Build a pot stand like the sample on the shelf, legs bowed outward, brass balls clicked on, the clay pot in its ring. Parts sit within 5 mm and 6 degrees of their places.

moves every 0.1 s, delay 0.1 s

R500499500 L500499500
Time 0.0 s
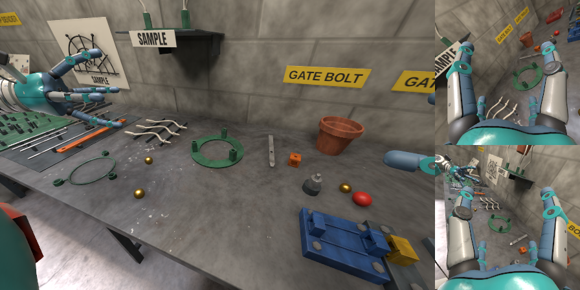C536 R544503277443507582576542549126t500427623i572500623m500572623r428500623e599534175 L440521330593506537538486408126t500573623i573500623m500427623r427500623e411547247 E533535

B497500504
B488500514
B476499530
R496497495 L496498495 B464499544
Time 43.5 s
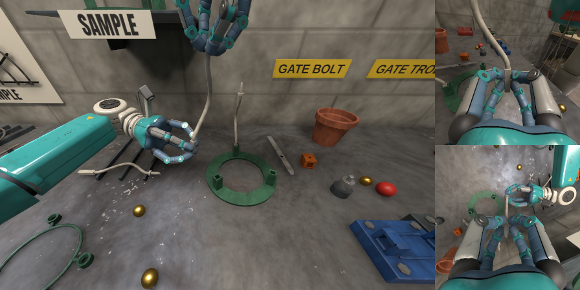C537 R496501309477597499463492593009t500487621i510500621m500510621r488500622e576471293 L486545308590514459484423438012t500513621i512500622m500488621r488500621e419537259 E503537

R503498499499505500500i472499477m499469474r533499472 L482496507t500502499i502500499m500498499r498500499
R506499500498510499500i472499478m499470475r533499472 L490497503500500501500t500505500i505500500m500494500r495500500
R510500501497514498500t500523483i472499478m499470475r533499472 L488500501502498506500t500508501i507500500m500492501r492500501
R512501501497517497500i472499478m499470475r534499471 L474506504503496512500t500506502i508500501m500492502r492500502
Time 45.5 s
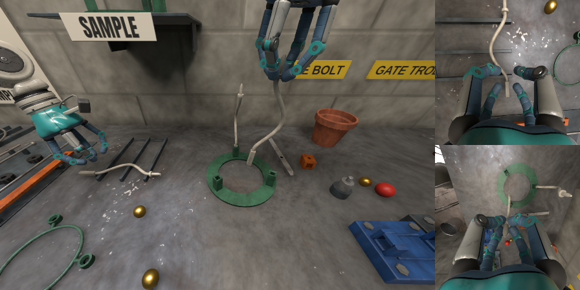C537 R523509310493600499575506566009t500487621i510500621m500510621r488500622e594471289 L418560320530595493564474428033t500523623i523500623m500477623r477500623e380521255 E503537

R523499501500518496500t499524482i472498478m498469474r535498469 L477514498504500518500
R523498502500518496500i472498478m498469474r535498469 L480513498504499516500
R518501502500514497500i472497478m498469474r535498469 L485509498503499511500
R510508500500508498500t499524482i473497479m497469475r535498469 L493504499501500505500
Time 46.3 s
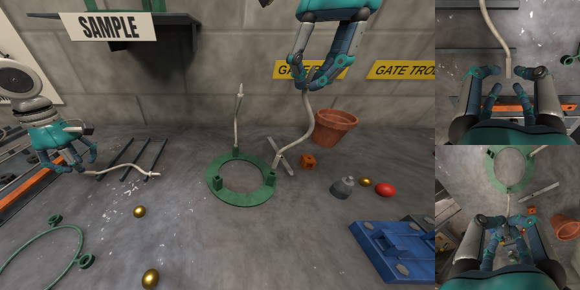C537 R535513311500600500592500539009t500488621i510500621m500510621r488500622e602471285 L407568320503600500569497428033t500523623i523500623m500477623r477500623e376518252 E503537

Rt499524481i473497479m497469474r535498468
R500499500i472497479m497469474r536498468
R499500501499500500500t499525480i471497477m497468472r536498466
R499501501498500499500t499526480i471497477m497467471r537498465
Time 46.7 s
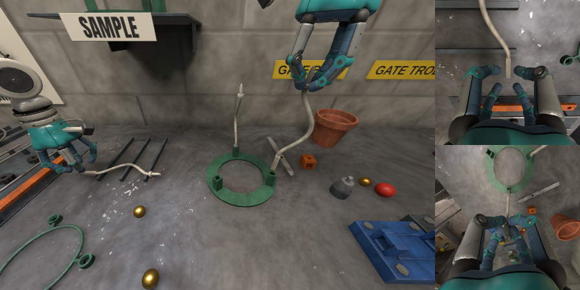C537 R535513311500600499592501539009t500488621i510500621m500510621r488500622e602471285 L407568320504600500569497428033t500523623i523500623m500477623r477500623e376518252 E503537

R499502502498500499500t499526480i471497477m497467472r537498465
R499503503498500499500t499526480i471497477m497467471r537498465
R499504501498500500500t499526480i471497477m497467472r537498465
R499504500t499526480i471497477m497468472r537498465
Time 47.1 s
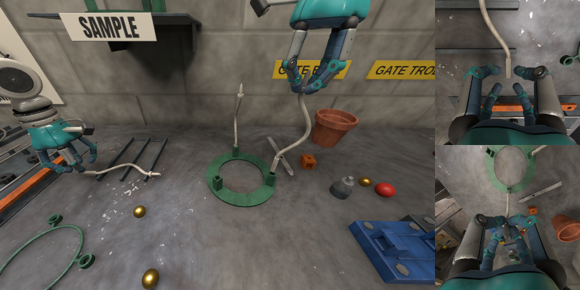C537 R534515312501600496592501539009t500488621i510500621m500510621r488500622e600472286 L407568320504600500569497428033t500523623i523500623m500477623r477500623e376518252 E503537

R500504499499500500500t499526480i471497477m497468472r537498465
R500504500t499526480i471497478m497468472r537498465
R500504500t499526480i471497478m497468472r537498465
R500504499t499526480i471497478m497468472r537498465
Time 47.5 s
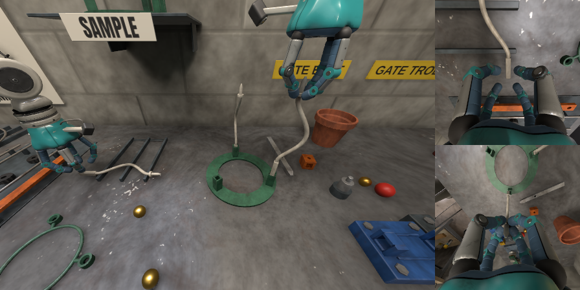C537 R534517312501600495592502539009t500488621i510500621m500510621r488500622e600474286 L407568320504600500569497428033t500523623i523500623m500477623r477500623e376518253 E503537

R500499499t499529476i468497472m497464466r540498459
Rt499531472i464498466m498462460r541498452
Rt499531472i464498466m498462460r541498452
Rt499531472i465497466m498462460r541498452
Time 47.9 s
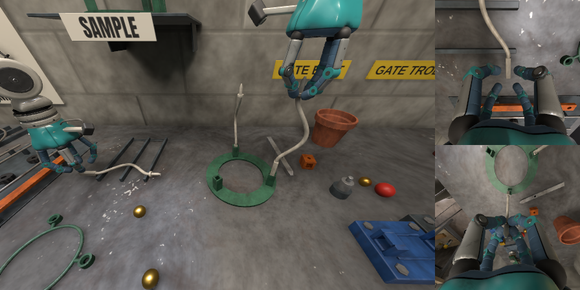C537 R534517312501600495592502539008t500488621i510500621m500510621r488500622e600474286 L407568320504600499569497428033t500523623i523500623m500477623r477500623e376518252 E503537

Rt499531472i465497467m498462460r541498452
Rt499531472i465497467m498462460r542498452
Rt499531472i465497468m498463461r541498453
R501498499t499527478i471497476m497467470r538498462
R501496499501501499500t499529475i468497472m497465466r540498457
R501496500502501499500t499526479i472497478m497468472r538497463
R501499500t499526479i472497478m497468472r538497463
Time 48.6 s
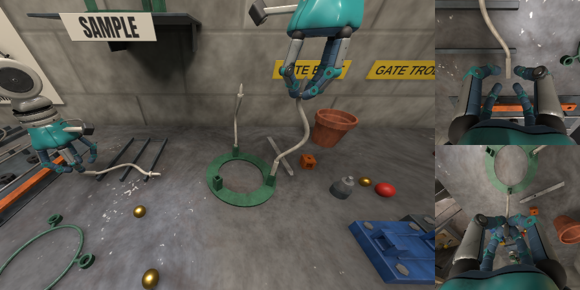C537 R535517312501600495593501538008t500488621i510500621m500510621r488500622e600473286 L407568320504600500569497428033t500523623i523500623m500477623r477500623e376518252 E503537

R501502499t499527479i472497478m497468472r538497463
R500504499t499527479i472497478m497468472r538497463
R500504499t499527479i472496478m497468472r538497463
R500504499t499527479i472496478m497468472r538497463
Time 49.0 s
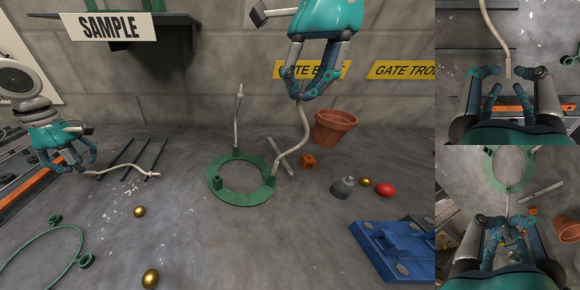C537 R535518313502600496593500538009t500488621i510500621m500510621r488500622e600474286 L407568320504600500569497428033t500523623i523500623m500477623r477500623e376518252 E503537

R500504499t499527479i472496479m496468472r538497463
R500504499t499527479i472496479m496468472r538497463
R500504499t499527479i472496479m496468472r538497463
R500504499t499527479i472496478m496468472r538497463
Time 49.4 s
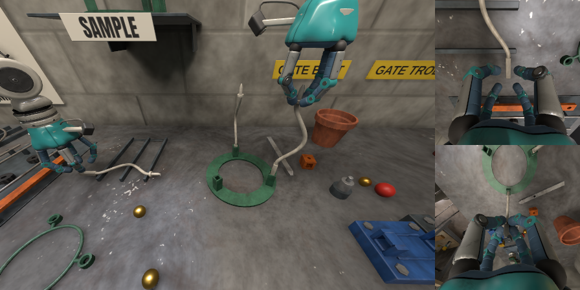C537 R535521313501600496593500538009t500488621i510500621m500510621r488500622e600475286 L407568320504600500569497428033t500523623i523500623m500477623r477500623e376518252 E503537

R500504499t499526479i472496479m496468473r538497463
R500504499t499526479i472496479m496468473r538497463
R500504499t499526479i472496479m496468473r538497463
R500504499t499527479i472496479m496468473r538497463
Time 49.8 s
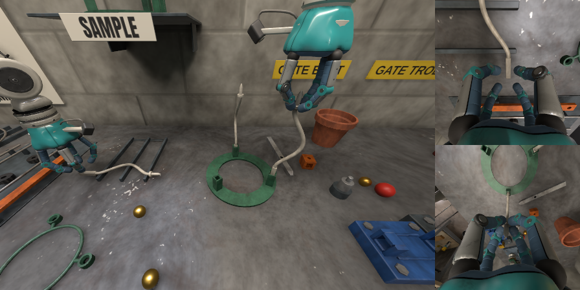C537 R535523313501600496593500538009t500488621i510500621m500510621r488500622e600477286 L407568320504600500569497428033t500523623i523500623m500477623r477500623e376518252 E503537

R500504499t499527479i472496479m496468473r538497463
R500504499t499527479i472496479m496468473r538497463
R500504499t499526479i473496479m496468473r538497463
R500503499t499526479i473496479m496468473r538497463
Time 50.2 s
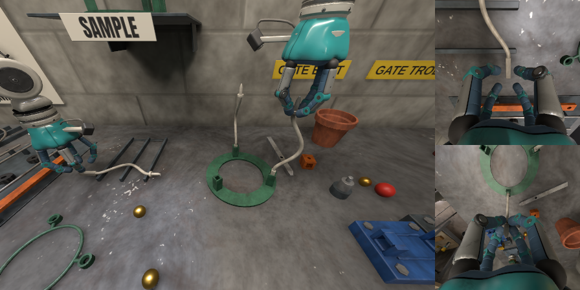C537 R535526313501600496593500538009t500488621i510500621m500510621r488500622e600478285 L407568320504600500569497428033t500523623i523500623m500477623r477500623e376518252 E503537

R500503499t499526479i473496479m496468473r538497463
R500503499t499527479i473496479m496468473r538497463
Rt499527479i473496479m496468472r538497462
Rt499528477i470496476m496466469r539497459
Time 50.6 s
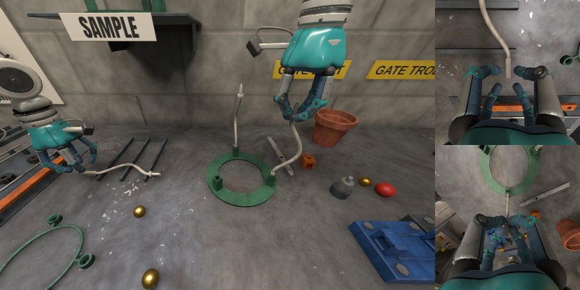C537 R535528313501600496593500538009t500488621i510500621m500510621r488500622e600479285 L407568320504600500569497428033t500523623i523500623m500477623r477500623e376518252 E503537

Rt499530473i467496471m497463464r541498453
Rt499533468i464497464m497461457r542498446
Rt499529475i466496470m497463463r540497456 L501501499
Rt499526480i472496478m496467471r537497464 L504507498
Rt499515491i483498490m498480487r524498484 L505513498
Rt500502499i498500499m500498499r503500499 L503514499
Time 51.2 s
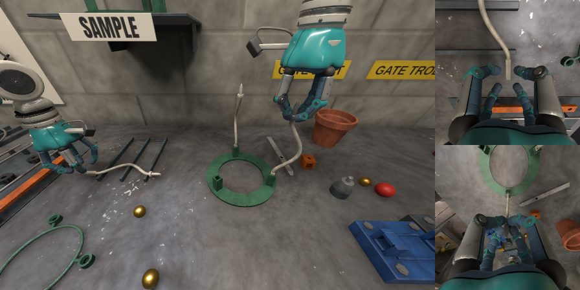C537 R535528313501600496593500538008t500488621i510500621m500510621r488500622e601479285 L407569319504600500569497428033t500523623i523500623m500477623r477500623e377519252 E503537

Rt500499500i501500500m500501500r499500500 L501512499
Rt500498500i502500500m500502500r498500500 L500508499
R500500499t500497499i503500499m500503499r498500499 L500503499
Ri503500500r498500500 L500500500
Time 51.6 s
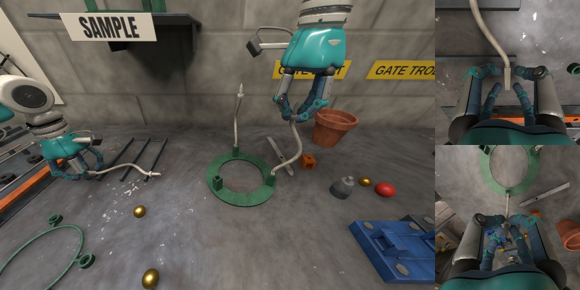C537 R535528313501600496593500538013t500486621i512500621m500512622r486500623e600479285 L408575319504600499569497428033t500523623i523500623m500477623r477500623e378521252 E503537

Rt500498500r498500500
Ri504500501m500505501r497500500 Lt500493500i494500500m500507500r507500500
Rt500498501i505500501m500506501r496500500 Lt500489500i489500500m500511500r511500500
Rt500497502m500506502r496500501 Lt500493499i492500499m500508499r507500499
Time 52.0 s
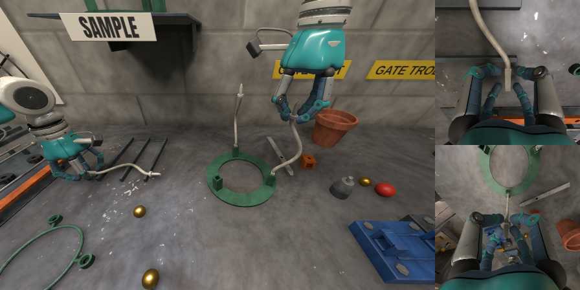C537 R535528313502600496593500538019t500483621i515500621m500515621r483500622e600479285 L408575319504600499569497428031t500522623i523500623m500478623r478500623e378521252 E503537

Ri504500501 Lt500484492i477500488m500524487r523500487
Rt500498501i503500501 Lt500472479i463500468m500538467r538500468
Lt500466470i458500454m500543452r542500453
Rt500499500 Lt500467468i459500452m500542450r542500451
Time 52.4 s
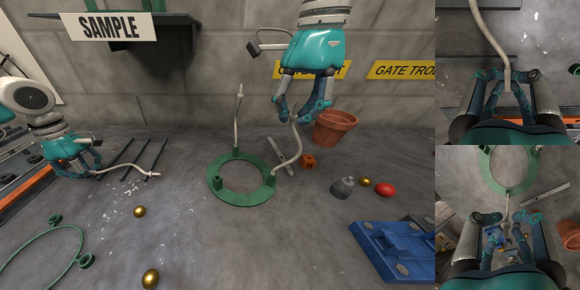C537 R535528313502600496593500538027t500480623i520500622m500520623r480500623e600479285 L408575319504600500569497428011t500512621i512500621m500488621r488500621e378521252 E503537

Rm500501500 Li459500452
Lt500468469
hold
hold
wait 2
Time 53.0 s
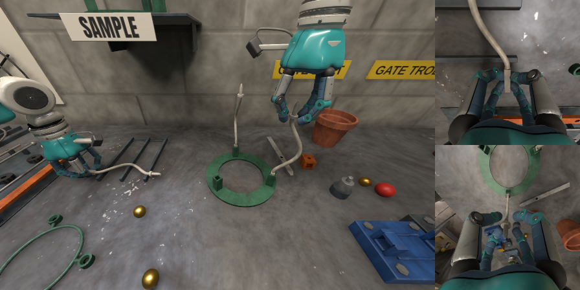C537 R535528313502600496593500538029t500479623i521500623m500521623r479500623e600479285 L408575319504600499569497428009t500511620i511500620m500489621r489500620e378521252 E503537

R500499499
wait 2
R500493499 L500493499
R500485499 L501487499
R499475499 L506480497502499498500
R497470497500500502500 L513476495503497496500e498501495
